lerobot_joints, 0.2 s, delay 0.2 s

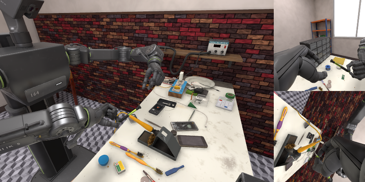R joints 87 46 -94 109 112 -22 -106, 531 -5 220, 74 48 -46, -58 81 -10, 0, tips 16 29 91, 16 44 91, 5 38 52, -8 36 47, -18 35 43. L joints 80 52 -69 87 128 -49 -5, 577 124 316, -17 -68 -71, -79 52 -32, 14, tips 13 -21 104, 13 -58 105, 6 -36 62, -8 -34 56, -18 -32 50. Torso joints 659. Camera 762 -319 558, -40 78 -48, 89 46 0
{"right_j1.pos": 86.9, "right_j2.pos": 45.9, "right_j3.pos": -94.4, "right_j4.pos": 109.4, "right_j5.pos": 111.9, "right_j6.pos": -22.3, "right_j7.pos": -106.2, "right_grip.pos": 0, "right_thumb_x.pos": 15.7, "right_thumb_y.pos": 28.9, "right_thumb_z.pos": 91.0, "right_index_x.pos": 16.2, "right_index_y.pos": 44.2, "right_index_z.pos": 90.6, "right_middle_x.pos": 5.4, "right_middle_y.pos": 37.6, "right_middle_z.pos": 52.5, "right_ring_x.pos": -8.5, "right_ring_y.pos": 35.8, "right_ring_z.pos": 47.0, "right_little_x.pos": -18.2, "right_little_y.pos": 35.4, "right_little_z.pos": 42.8, "left_j1.pos": 80.1, "left_j2.pos": 51.8, "left_j3.pos": -68.8, "left_j4.pos": 87.2, "left_j5.pos": 127.5, "left_j6.pos": -48.9, "left_j7.pos": -5.1, "left_grip.pos": 17, "left_thumb_x.pos": 12.8, "left_thumb_y.pos": -21.0, "left_thumb_z.pos": 104.0, "left_index_x.pos": 12.5, "left_index_y.pos": -58.1, "left_index_z.pos": 104.8, "left_middle_x.pos": 5.6, "left_middle_y.pos": -36.4, "left_middle_z.pos": 62.0, "left_ring_x.pos": -8.5, "left_ring_y.pos": -33.7, "left_ring_z.pos": 55.5, "left_little_x.pos": -17.5, "left_little_y.pos": -32.4, "left_little_z.pos": 50.1, "t1.pos": 658.9}

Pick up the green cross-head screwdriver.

{"right_j1.pos": 81.3, "right_j2.pos": 38.8, "right_j3.pos": -80.1, "right_j4.pos": 101.7, "right_j5.pos": 122.1, "right_j6.pos": -35.6, "right_j7.pos": -130.5, "right_grip.pos": 0, "right_thumb_x.pos": 15.7, "right_thumb_y.pos": 41.9, "right_thumb_z.pos": 84.0, "right_index_x.pos": 18.2, "right_index_y.pos": 32.2, "right_index_z.pos": 82.6, "right_middle_x.pos": 5.4, "right_middle_y.pos": 37.7, "right_middle_z.pos": 52.5, "right_ring_x.pos": -8.9, "right_ring_y.pos": 35.2, "right_ring_z.pos": 47.4, "right_little_x.pos": -17.6, "right_little_y.pos": 34.6, "right_little_z.pos": 42.7, "left_j1.pos": 80.4, "left_j2.pos": 52.2, "left_j3.pos": -69.3, "left_j4.pos": 90.1, "left_j5.pos": 126.3, "left_j6.pos": -47.1, "left_j7.pos": -2.6, "left_grip.pos": 19, "left_thumb_x.pos": 12.9, "left_thumb_y.pos": -19.8, "left_thumb_z.pos": 104.2, "left_index_x.pos": 12.3, "left_index_y.pos": -59.2, "left_index_z.pos": 104.9, "left_middle_x.pos": 5.7, "left_middle_y.pos": -36.4, "left_middle_z.pos": 62.0, "left_ring_x.pos": -8.5, "left_ring_y.pos": -33.8, "left_ring_z.pos": 56.0, "left_little_x.pos": -17.2, "left_little_y.pos": -32.4, "left_little_z.pos": 50.1, "t1.pos": 659.1}
